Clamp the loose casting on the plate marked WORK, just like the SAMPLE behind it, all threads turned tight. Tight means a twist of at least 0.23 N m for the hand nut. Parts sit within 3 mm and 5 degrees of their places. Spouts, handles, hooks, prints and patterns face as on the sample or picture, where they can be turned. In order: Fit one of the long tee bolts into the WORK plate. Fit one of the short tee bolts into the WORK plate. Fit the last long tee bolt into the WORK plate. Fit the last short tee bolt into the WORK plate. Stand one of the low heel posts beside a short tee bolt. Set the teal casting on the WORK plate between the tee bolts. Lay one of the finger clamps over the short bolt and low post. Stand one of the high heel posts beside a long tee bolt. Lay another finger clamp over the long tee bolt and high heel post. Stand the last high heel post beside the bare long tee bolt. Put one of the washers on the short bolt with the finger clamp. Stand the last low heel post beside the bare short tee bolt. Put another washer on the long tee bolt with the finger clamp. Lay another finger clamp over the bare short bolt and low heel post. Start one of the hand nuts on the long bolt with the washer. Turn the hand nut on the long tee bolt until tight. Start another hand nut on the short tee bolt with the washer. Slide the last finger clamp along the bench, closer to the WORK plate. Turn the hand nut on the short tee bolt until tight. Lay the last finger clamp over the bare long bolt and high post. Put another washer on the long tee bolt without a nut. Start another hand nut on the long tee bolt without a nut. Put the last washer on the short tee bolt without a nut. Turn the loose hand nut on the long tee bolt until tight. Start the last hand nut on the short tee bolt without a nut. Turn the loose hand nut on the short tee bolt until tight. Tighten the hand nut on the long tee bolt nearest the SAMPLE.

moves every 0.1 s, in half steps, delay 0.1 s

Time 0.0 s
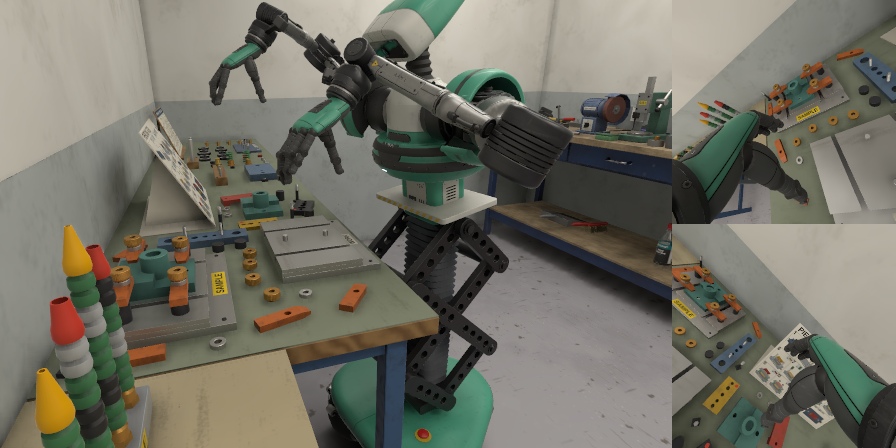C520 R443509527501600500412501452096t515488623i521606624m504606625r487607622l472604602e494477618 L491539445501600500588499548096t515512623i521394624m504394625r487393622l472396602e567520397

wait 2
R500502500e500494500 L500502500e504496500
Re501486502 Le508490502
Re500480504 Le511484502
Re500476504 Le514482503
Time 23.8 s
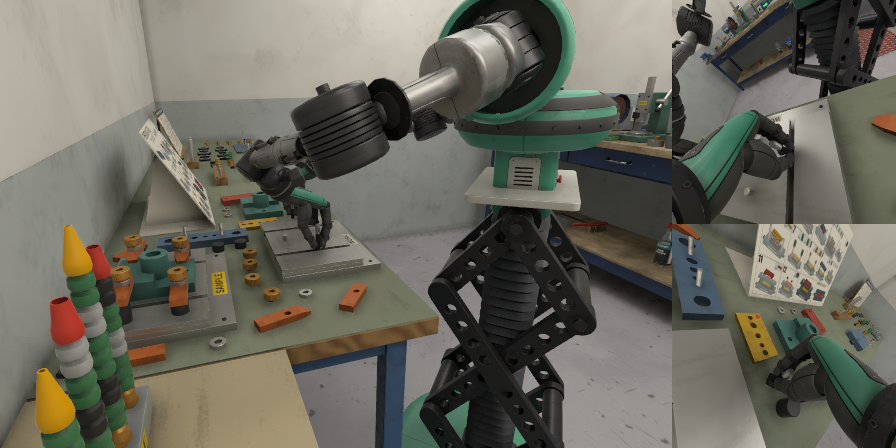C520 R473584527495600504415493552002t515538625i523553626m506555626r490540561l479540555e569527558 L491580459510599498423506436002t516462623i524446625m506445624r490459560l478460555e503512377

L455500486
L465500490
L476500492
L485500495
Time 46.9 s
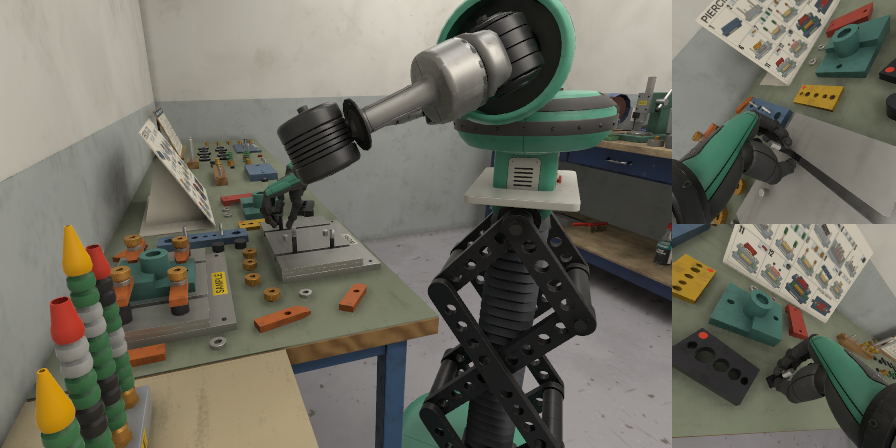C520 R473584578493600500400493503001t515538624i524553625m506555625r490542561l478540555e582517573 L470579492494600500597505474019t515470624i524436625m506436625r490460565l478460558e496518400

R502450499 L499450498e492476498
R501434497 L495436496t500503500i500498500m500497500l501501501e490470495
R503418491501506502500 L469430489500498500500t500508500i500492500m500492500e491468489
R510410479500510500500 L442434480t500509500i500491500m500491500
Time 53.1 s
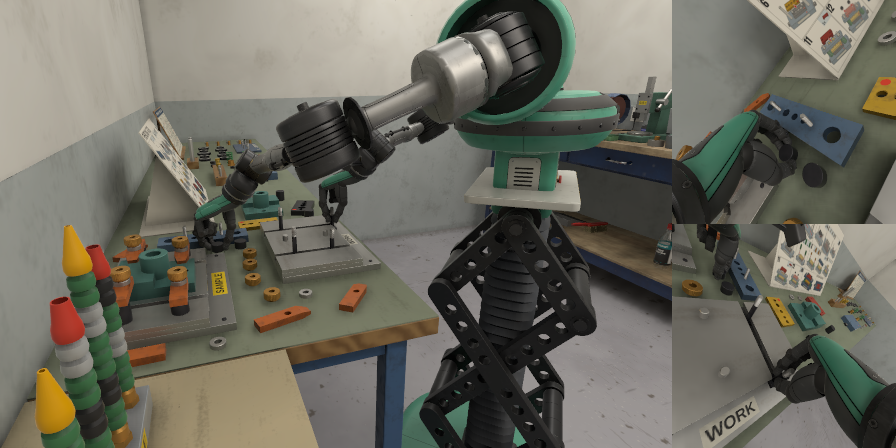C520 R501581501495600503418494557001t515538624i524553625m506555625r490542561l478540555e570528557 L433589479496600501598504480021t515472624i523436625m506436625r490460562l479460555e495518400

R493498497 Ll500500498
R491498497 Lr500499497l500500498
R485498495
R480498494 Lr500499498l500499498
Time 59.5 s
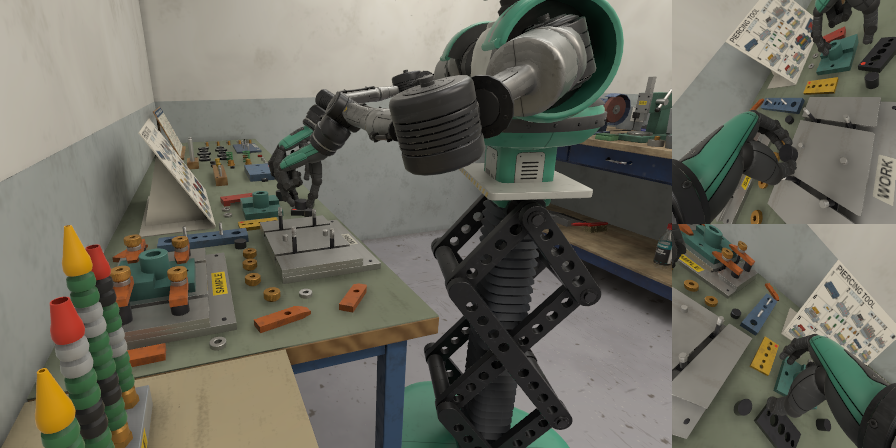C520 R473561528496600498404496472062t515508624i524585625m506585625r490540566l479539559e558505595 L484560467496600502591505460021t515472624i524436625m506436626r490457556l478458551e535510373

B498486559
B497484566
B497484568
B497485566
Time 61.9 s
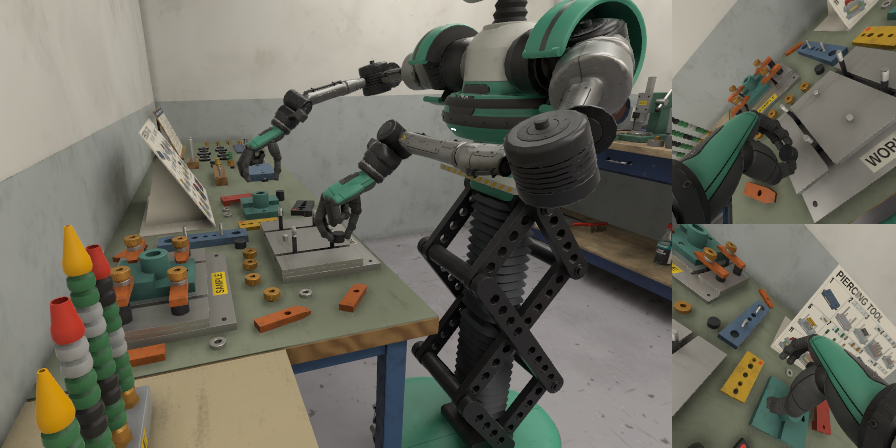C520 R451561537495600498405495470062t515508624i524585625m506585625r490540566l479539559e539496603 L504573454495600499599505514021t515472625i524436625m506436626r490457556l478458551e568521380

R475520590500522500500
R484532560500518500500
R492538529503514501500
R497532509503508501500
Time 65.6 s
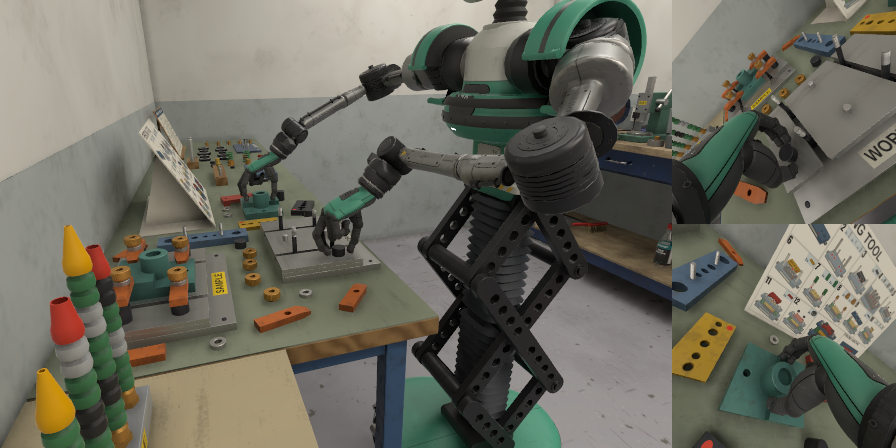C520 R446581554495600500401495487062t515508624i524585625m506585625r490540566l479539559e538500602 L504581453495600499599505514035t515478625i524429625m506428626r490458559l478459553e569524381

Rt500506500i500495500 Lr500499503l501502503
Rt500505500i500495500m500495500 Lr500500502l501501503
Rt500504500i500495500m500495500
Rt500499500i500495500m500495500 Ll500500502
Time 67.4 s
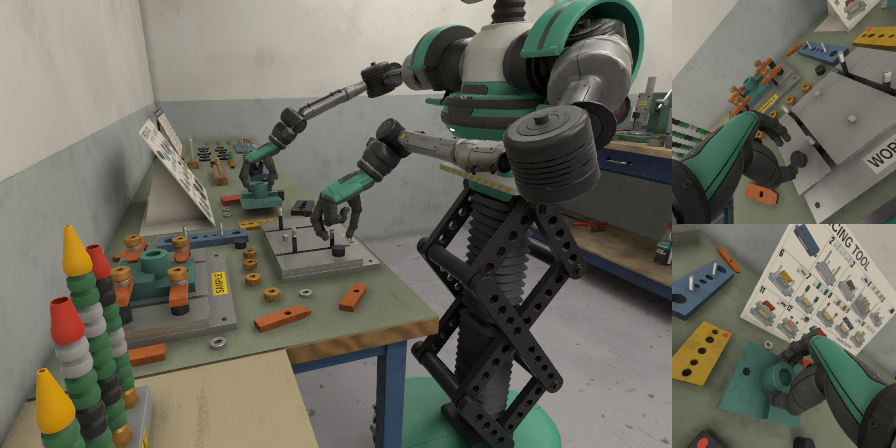C520 R446569554495600499401495485040t515516625i524571625m506571625r490540559l479540553e541496604 L503569452496600499599504512036t515479625i524428626m506427626r490460566l478461559e569517377

R516414466500468500500l500501498 L477460446501534497500t500501500m500500499
R525434453500464500500 L472476437502536499500
R532452439500462500500t503541486r500501499 L468486432502536499500
R537468431500464500500 L470494431499536498500
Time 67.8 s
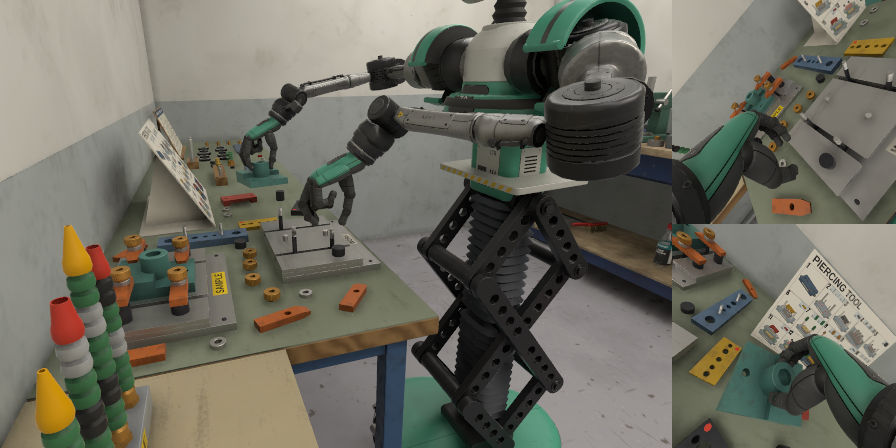C520 R450554546496600498408495461040t515516625i525571626m506571625r490541557l478541551e543493605 L497561441497600501599503488037t515479625i524427626m506427625r490460566l478461559e578509369

R538482426500464500500 L470498431500536500500
R539490425500464500500r499501499l500501500 L468500432500536500500
R539492425500464500500e479504490 L468498432499536498500
R538492426500464500500e478504488 L471500433499538498500
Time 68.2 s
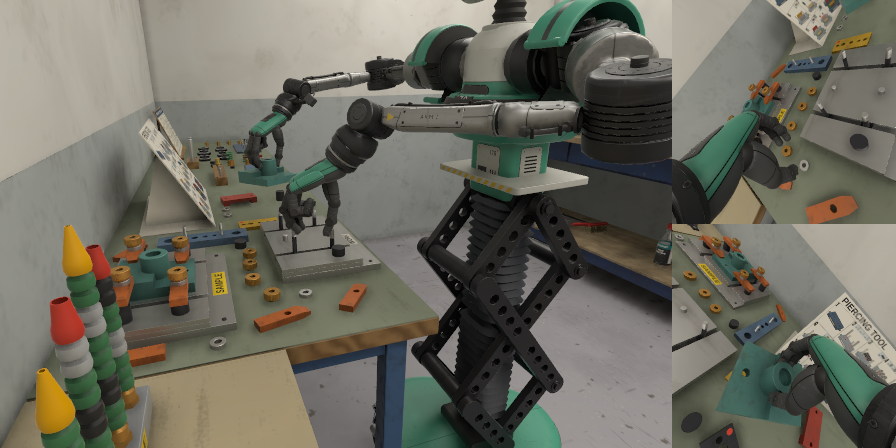C520 R458552530497600497422496438040t515516625i525571626m506571625r490542556l478542551e540495603 L490561426499600501592502462037t515480625i524427626m506427625r490460566l478461559e582505366

R539490425498464501500e476510485 L471502433500538500500
R540494426500464500500e471512481 L469506434500536500500
R539492425500464500500e466508477 L472516437499538498500
R538490426500464500500e465510475 L476528444499538498500
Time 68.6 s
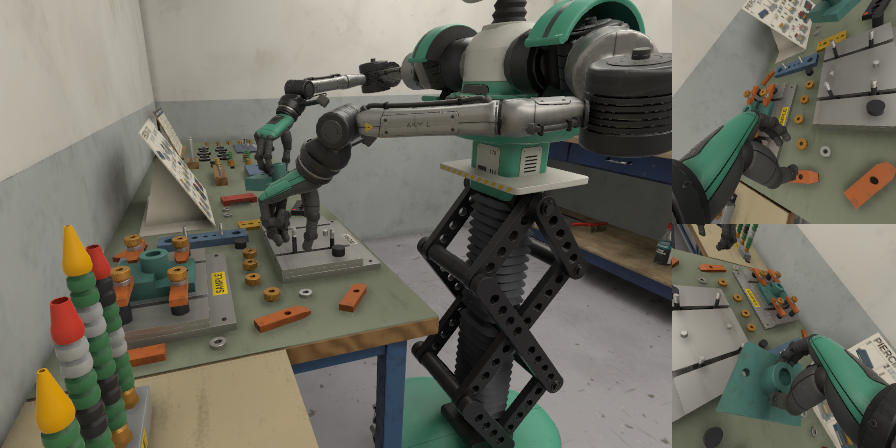C520 R466552513497600496442496419040t514516624i525571626m506571625r490542556l478542551e533497599 L483562411500600501579501438037t515480625i524427626m506427625r490460566l478461559e578505368

R539492427500464500500 L481546460500538500500
R539492427500464500500 L489556476498536501500
R538492426498464501500 L497552488497528499500
R539492425498464501500 L502538496497520499500
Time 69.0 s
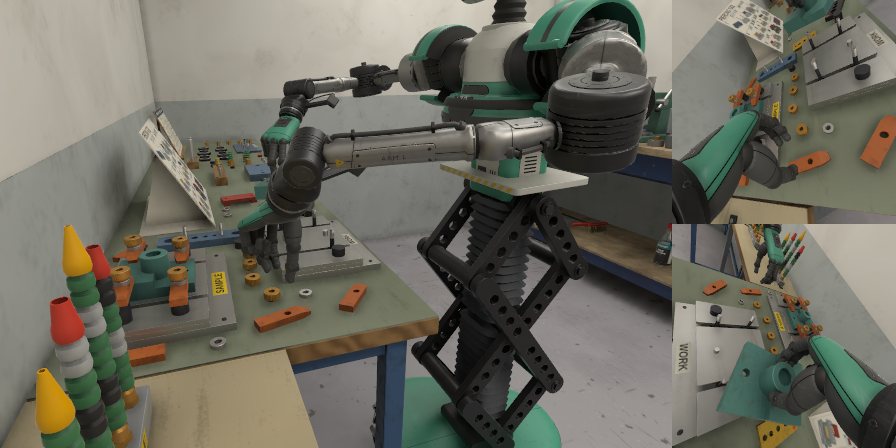C520 R474552497499600496466496406040t514516624i525571626m506571625r490542556l478542551e525501593 L479572404501600501559500419038t515480625i524427626m506427625r490460566l478461559e571511373

R540498426500464500500 L503524501498512501500
R538508430500464500500 L503516501
R533526441500464500500 L502508499
R526540455500466500500 L502502499500500500500
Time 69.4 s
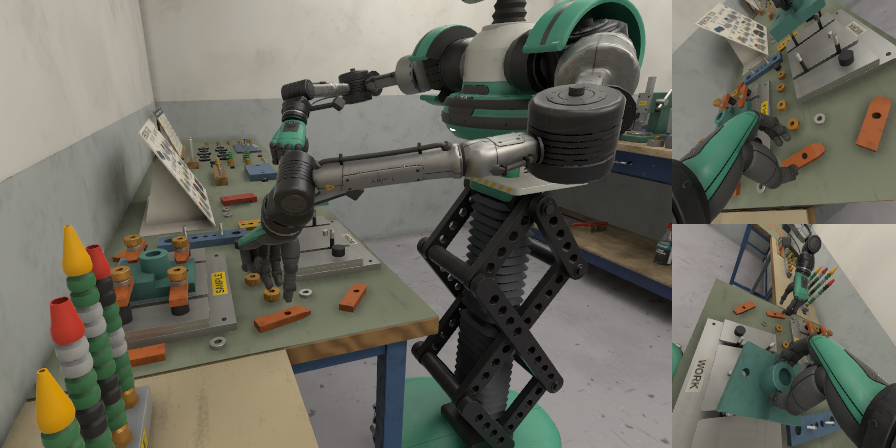C520 R482554482500600495493495400040t514516624i525571626m506571625r490542556l478542551e517506582 L479578403501600500553500415038t515480625i524427626m506427625r490460566l478461559e570513375

R514542477500472500500
R505534492498480501500
R503520501498490501500e497506492 L501498502
R503508501500496500500e498498497
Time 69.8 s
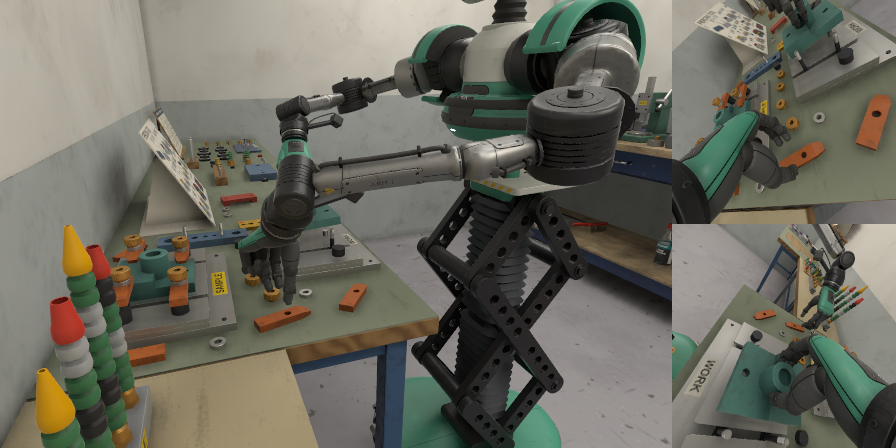C520 R485564477501600495512495401040t514516624i525571626m506571625r490542556l478542551e515510578 L479578403501600500553500415038t515480625i524427626m506427625r490460566l478461559e570513375

R501500502e499498498
hold
R503494501
R503492501499500503500
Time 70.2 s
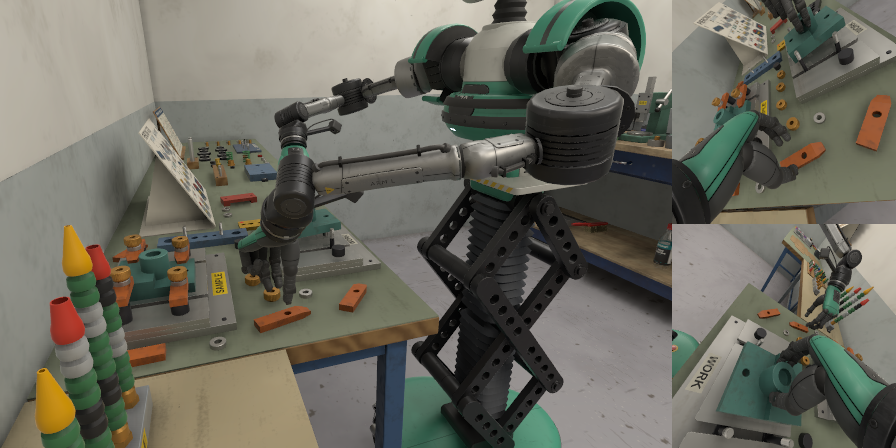C520 R485566477502600495512495401040t514516624i525571626m506571625r490542556l478542551e515510577 L479578403501600500553500415038t515480625i524427626m506427625r490460566l478461559e570513375

hold
hold
hold
hold
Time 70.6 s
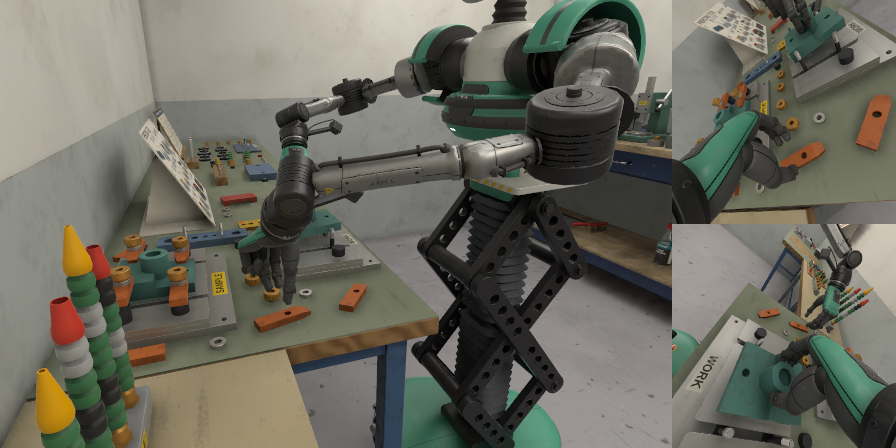C520 R485566477501600495513495401040t514516624i525571626m506571625r490542556l478542551e515510578 L479578403501600500553500415038t515480625i524427626m506427625r490460566l478461559e570513375

hold
R502490499 L504498500
hold
hold
hold
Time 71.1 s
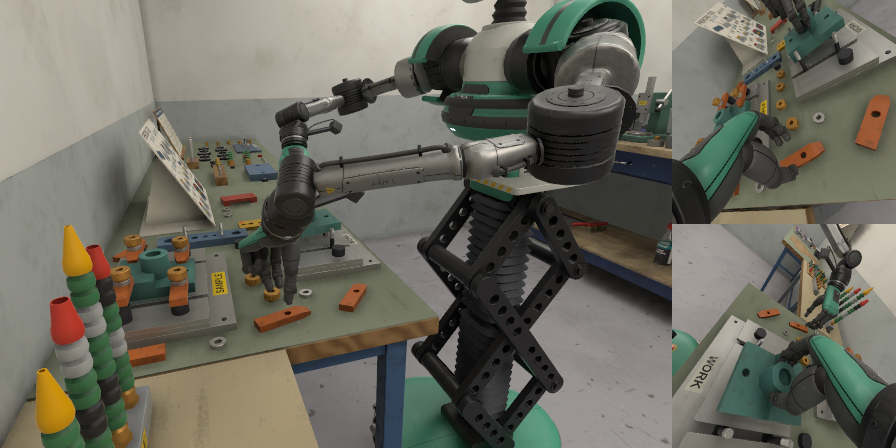C520 R485566477501600495513495401040t514516624i525571626m506571625r490542556l478542551e515510578 L479578403501600500553500415038t515480625i524427626m506427625r490460566l478461559e570513375

R503494501500502507500t505542486i496478493r500501500
R506496501500504514500
R506498501
R503500501499502506500 L501500502
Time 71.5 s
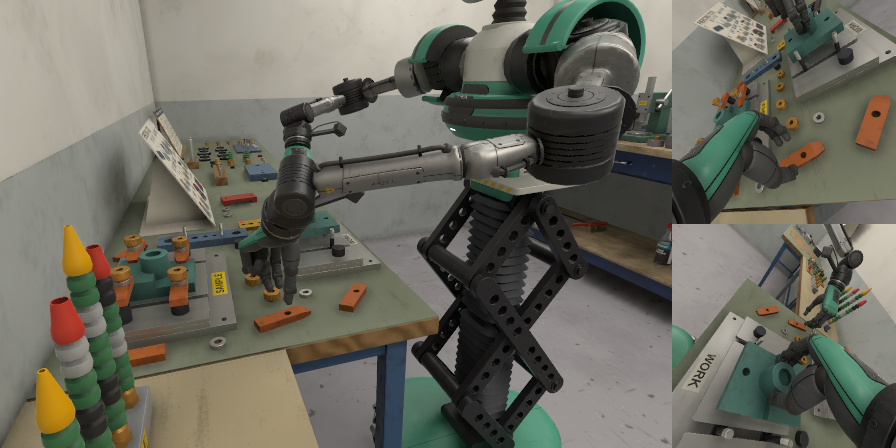C520 R485567477495600495511495401040t516516625i524571626m506571625r490543556l478542551e516510579 L479578403501600500553500415038t515480625i524427626m506427625r490460566l478461559e570513375

R503502501 L501512502498502501500
R503502501 L501524502
R503502501 L501534502501502502500e495508508
R503504501 L502536499
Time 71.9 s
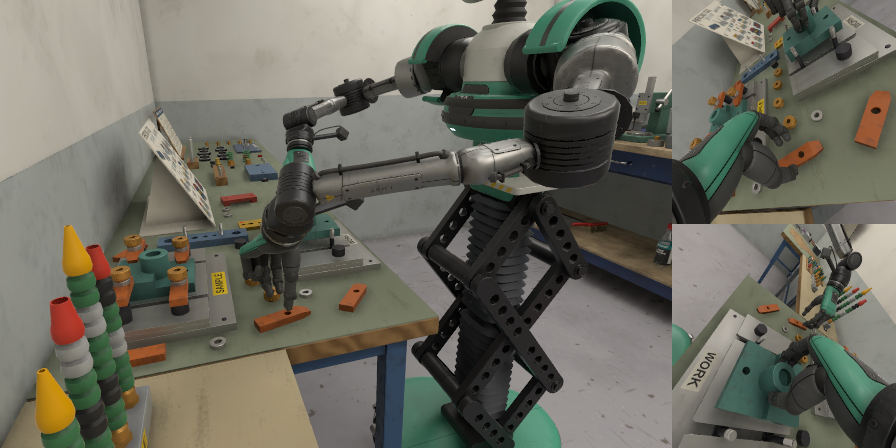C520 R485569477494600494511495401040t516516625i524571626m506571625r490543556l478542551e516511579 L479582404501600500552499415038t515480625i524427626m506427625r490460566l478461559e570514376

R502506499 L502530499
R503510501t502542485 L503524501
R502512503 L500516500
R504520502t502532491i498483495m500485494 L500512500
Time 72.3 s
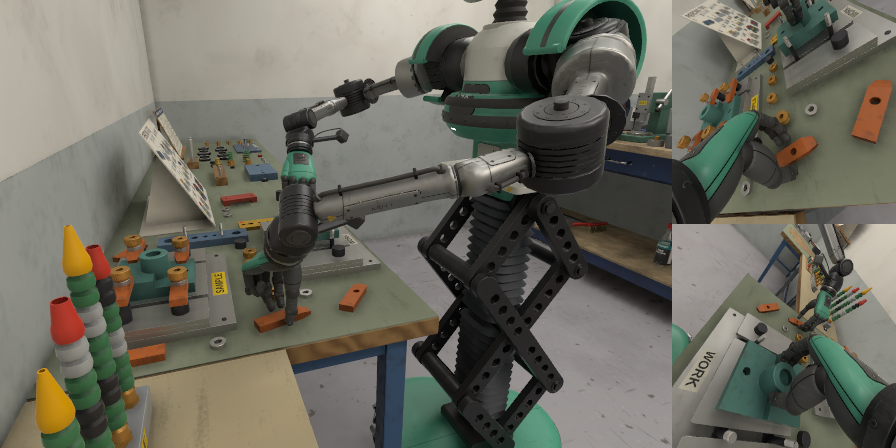C520 R485570477493600494510495401040t514516624i523571625m506571625r490543556l478542551e516511579 L479588404500600500552500414038t515480625i524427626m506427625r490460566l478461559e568516377

Rt502511499i500494499m500494498
R501496502500500500500t502500500i500501500m500501500 L503500501
R501498502t501499500i500502500
Rt501499500i499502500m500502500
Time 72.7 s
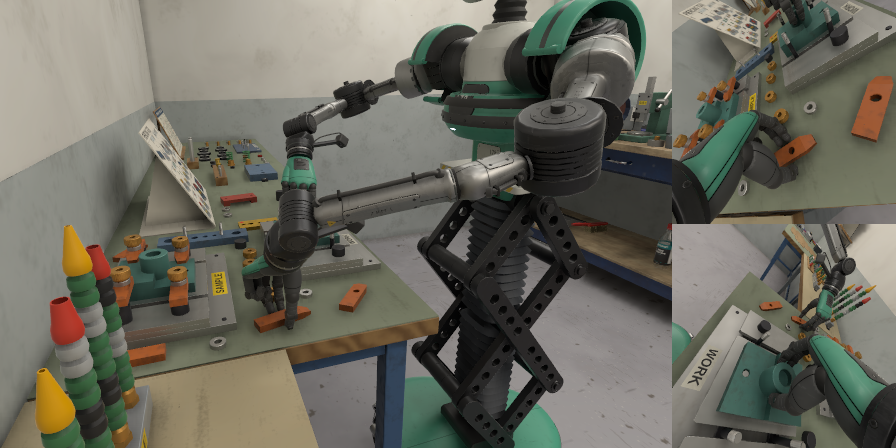C520 R485572477494600495511495401044t514514625i524573626m506573626r490543556l478542551e517512578 L479589404500600500552500414038t515480625i524427626m506427625r490460566l478461559e568517378

Rt501499500i500502500m500502500
Rt501496500i500505500m500505500r500499501l500499501
Rt501493500i500510500m500510500r500500503l500500503
Rt500496500m500508500r500500504l500499504
Rt499500500r500499503l501497504 L498500501
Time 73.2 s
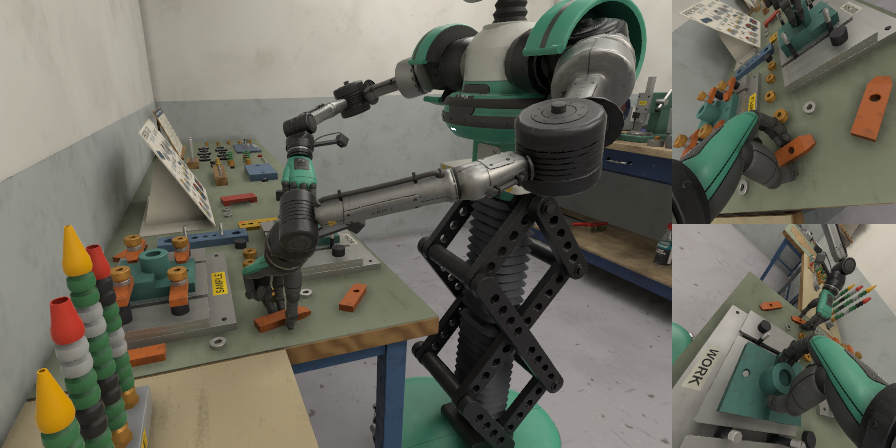C520 R485572477494600495511495401054t515510625i524578626m506579626r490542557l478541552e517512578 L479589404500600500552500414038t515480625i524427626m506427625r490460566l478461559e568517378

R500500500t500502500r500497504l501498505
Rt500502500r500498504l501499503
Rr500499505 L500502500
R500500500r500500502l500500502
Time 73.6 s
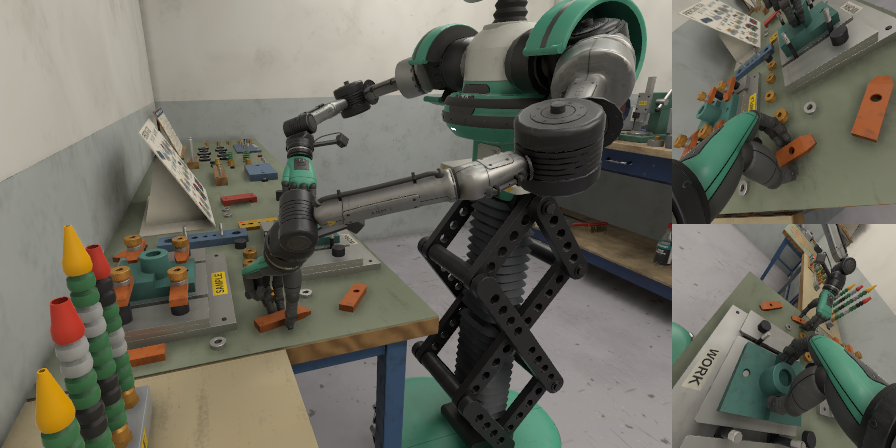C520 R485572477494600495511495401059t515510625i523583626m506583626r490540563l478539558e517512578 L479589404500600500552500414038t515480625i524427626m506427625r490460566l478461559e568517378

Rr500500502
Lt500494500i500506500m500504501
Lm500504500
Rl501500500 Li500506500m500505500
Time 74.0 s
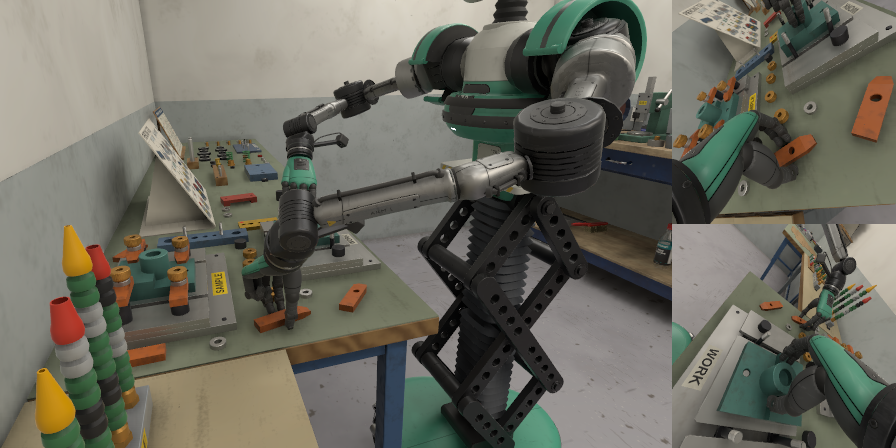C520 R485573477494600495511495401059t515510625i523583626m506583626r490540566l478539560e517512578 L479589404500600500552500414032t515478625i524431626m506430626r490460566l478461559e568517378

Lt500494500i500506500m500505500
Lt500494500i500506500m500505500
Lt500494500i500501500m500505500
L500502500t500498500m500505500
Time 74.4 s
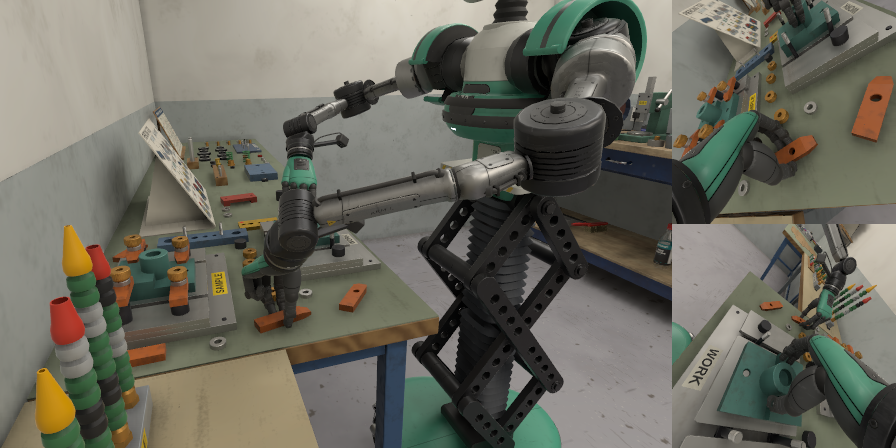C520 R485572477494600495511495401059t515510625i523583626m506583626r490540566l479539560e517512578 L479589404500600500552500414024t515475625i524436626m506435626r490460566l478461559e568517378

Lt500496499i499503499m500501500
Lt501489497i499507498m500503498r500500499l500500499
Lt501482495i499510498m500506497r500500497l501500497
Lt502478493i498511497m500509496
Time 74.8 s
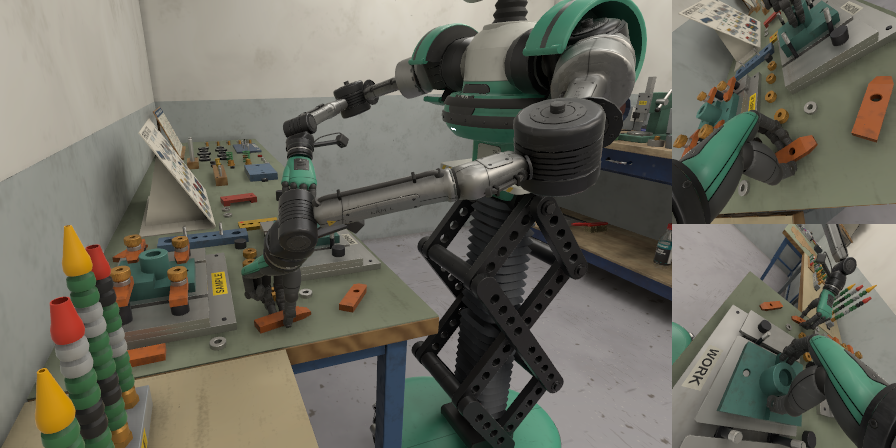C520 R485573477494600495511495401059t515510625i523583626m506583626r490540566l479539560e517512578 L479589404500600500552500414022t515473625i524437626m506436625r490460565l479461558e568517378

Lr500500497l501499497
Lt502479494r500500497l501499497
hold
Lr500500497l500500498
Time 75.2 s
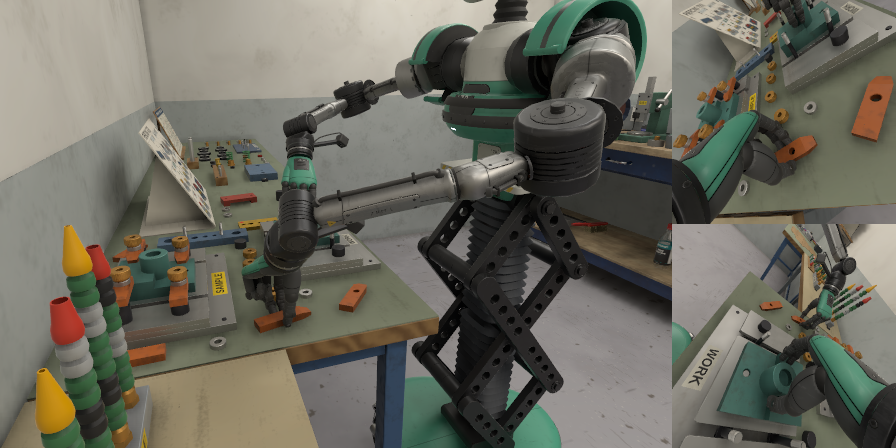C520 R485572477494600495511495401059t515510625i523583626m506583626r490540566l479539560e517512578 L479589404500600500552500414021t515473625i524437626m507436625r490460560l479460554e568517378

hold
Lr500499497l500500498
R500492500 L500494500
R500478500 L500478500
R498462508 L498454501r500499498l500499499
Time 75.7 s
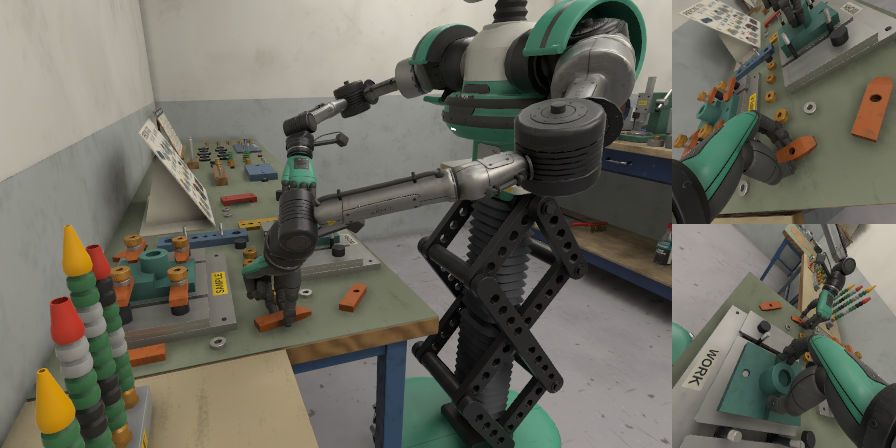C520 R485571477494600495511495401059t515510625i523583626m506583626r490540566l479539560e517512579 L479589404501600500552500414021t515472625i524437626m507436625r490459558l479460552e568517378

R498450523 L498434501
R492454546499502498500t500505500i500495500m500495500 L502424503500494500500
R481468574499506498500t500510500i500490500 L505422508500482500500r500499499l500499499
R477482593499508498500i500495500m500494500 L508430516500470500500e528462470
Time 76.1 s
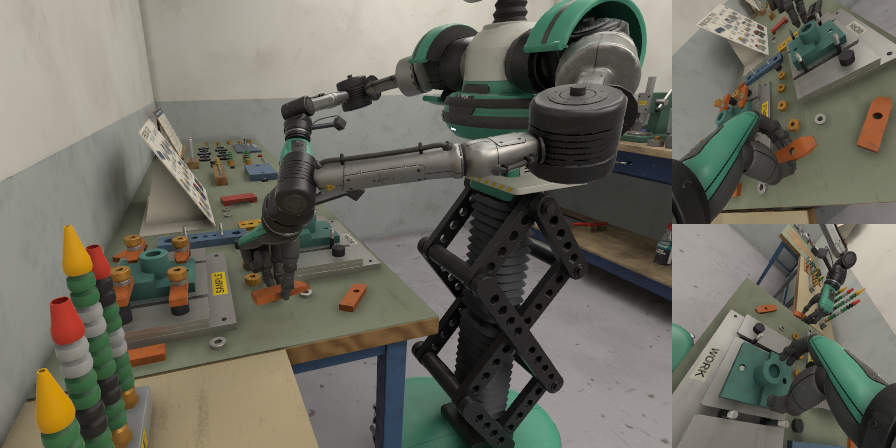C520 R483561486494600494508495400050t515514625i523579626m506580626r490540566l479539560e521507586 L479573404500600500557500418021t515472625i524437626m507436625r490458556l478459551e572511373

R476492599501510497500t500504500i500495500m500494500 L511438528500464500500
R474498600501512497500t500500499i500498500m500499500 L515450542500464500500
R474502600501512497500t500509498i500493499m500495498r500500499l500500499 L519462552502464499500
R474502600501512497500t500501500i500499500m500498500r500501500l500500499 L522474557503462501500
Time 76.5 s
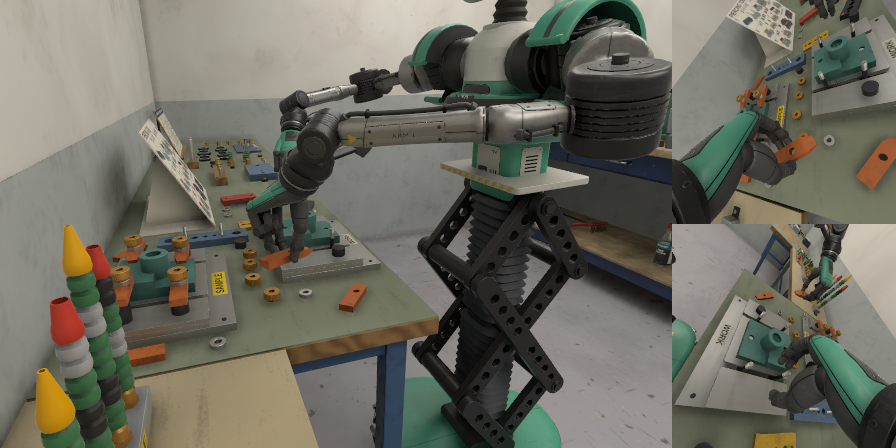C520 R477561508495600495500495400039t515520624i523573625m506575625r490540566l479539559e531502597 L482562413500600500577500436021t515472625i524437626m507436625r490458556l478458551e578504368

R474500600501512497500t500506499i500496499m500495499r500500499 L525486560501462502500
R474498600499512498500t500497501i500502500m500500501r500500501l500500501 L524494563500464500500
R476500599499512498500 L525498565501464497500
R473500598502512499500 L525500565502462499500
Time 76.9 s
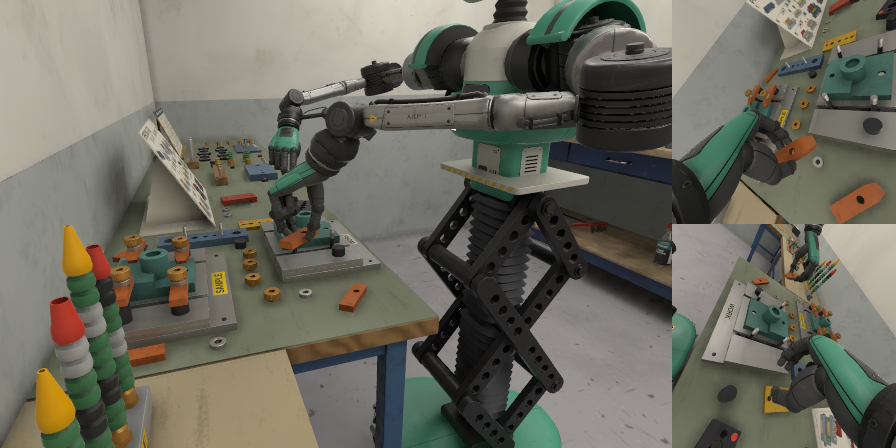C520 R472561527496600494492494400035t515522624i523572625m506572625r490540566l479539559e538498602 L487560424500600500590500456021t515472625i524437626m507436625r490458556l478458551e579503367

R473502598501512497500 L526500562500462500500
R476500599501512497500 L524498563500462500500
R476500599501512497500 L524498563500462500500e462512522
R474500600499512498500 L524498563500462500500e456512528
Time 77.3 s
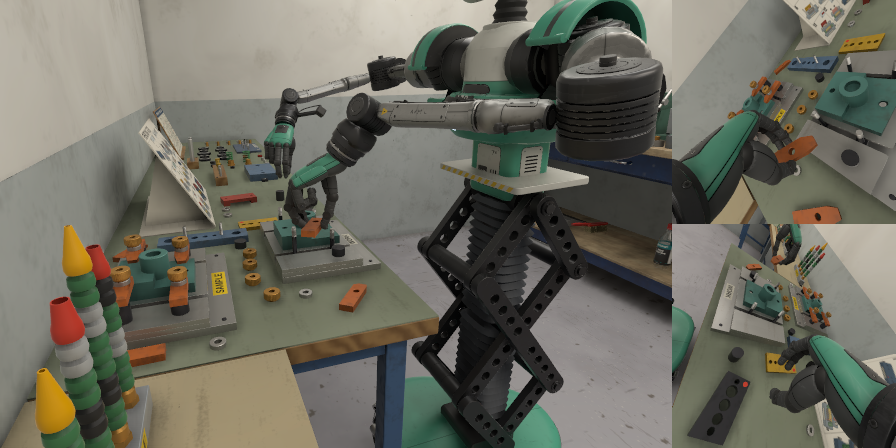C520 R466561552497600495482495402038t515521624i523573625m506573626r490540567l478539560e544493606 L493561440500600500599500486021t515472625i524437626m507436625r490458556l478458551e573506371

R473500598499512498500 L524498563500462500500e452518536
R474502600502512499500 L525498565502462499500e447520544
R476510599502512499500 L525502565502464499500
R477524589501512497500 L521502555500468500500
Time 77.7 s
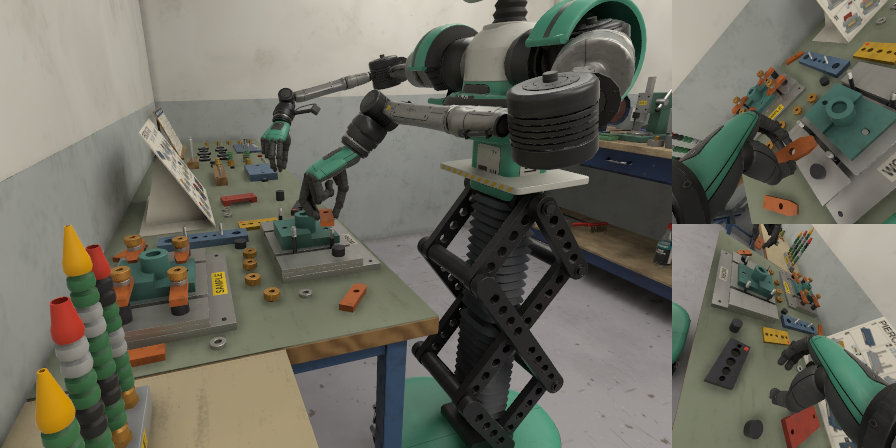C520 R461561571498600495474494404038t515521624i523573625m506573626r490540567l478539560e545493606 L498561452500600501599500511021t515472625i523437626m507436625r490458556l478458551e565509377

R479548575499512498500 L517504544500474500500
R488562551500512500500 L510508527500482500500
R495558522502508499500 L506510513
R499542503502506499500 L502506503500498500500
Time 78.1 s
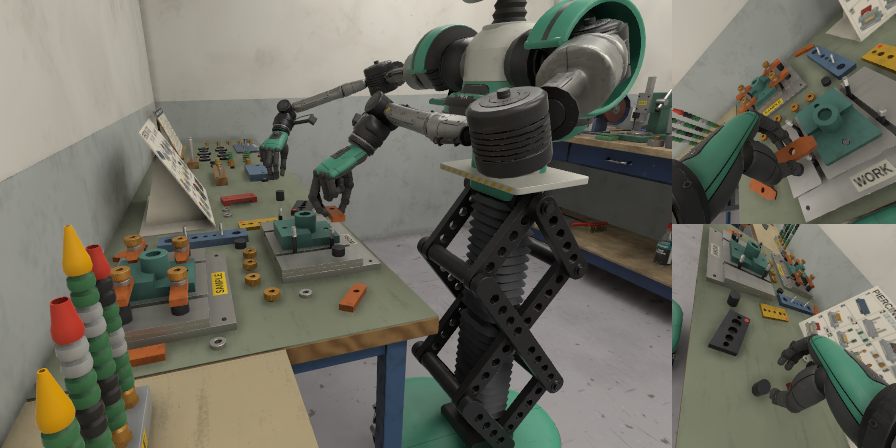C520 R457573585499600494465494406038t515521624i523573625m506573626r490540567l478539560e540498603 L501562460500600500596500528021t515472625i523437626m507436625r490458556l478458551e556514387

R501526497 L503504501
R500514500
R500508500
hold
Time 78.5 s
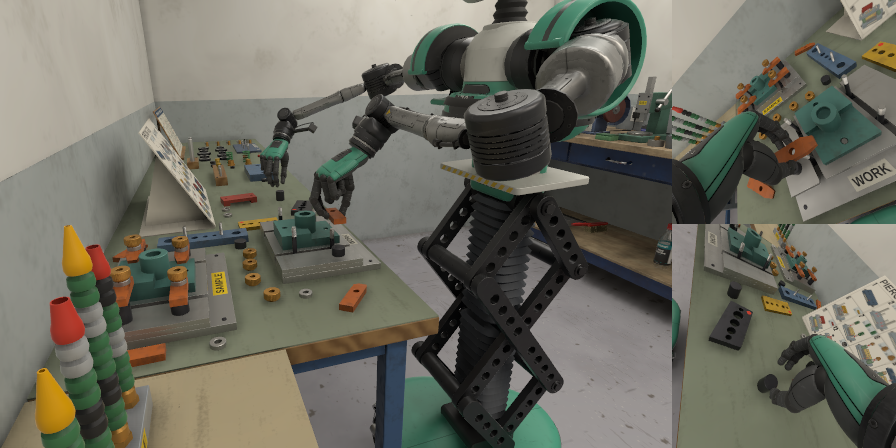C520 R457577585499600495464495407038t515521624i523573625m506573626r490540567l478539560e540500603 L501563460500600500596500528021t515472625i523437626m507436625r490458556l478458551e556515387

hold
hold
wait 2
L497508499502496499500
L497520499503492501500
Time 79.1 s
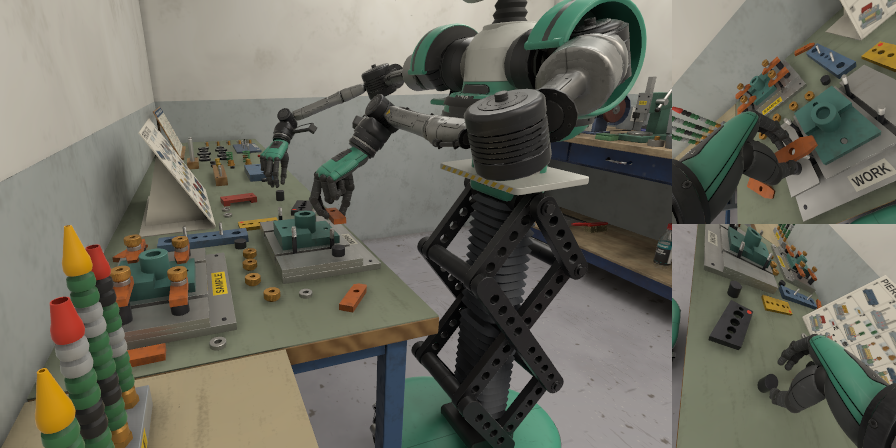C520 R457577585499600495464495407038t515521624i523573625m506573626r490540567l478539560e539500603 L501564460500600501596500529021t515472625i523437626m507436625r490458556l478458551e556515387

L498526501
L500524500
L502518499
L502512499
